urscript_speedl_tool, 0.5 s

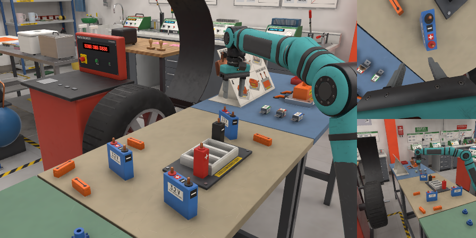R 221 383 1226, 0 100 0, -93 0 -37, 60. Camera 528, 0 37 93, 100 0 0

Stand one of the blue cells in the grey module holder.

speedl(in_tool([0.096, 0.083, 0.084, 0.00, 0.00, 0.02]), a=5)
rq_move(117)
